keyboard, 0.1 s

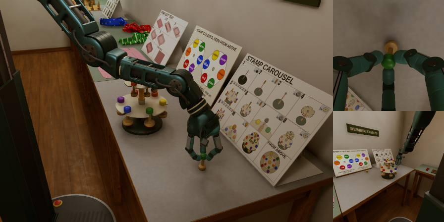R 126 533 679, 11 99 6, -83 5 56, 19, tips 0 -17 153, 15 9 153, -16 9 153. Base. Camera 1451, 1 49 87, 100 -2 0

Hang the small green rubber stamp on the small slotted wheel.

> x17 thumb 0 2 -1 index -5 -2 -2 middle 5 -2 -2
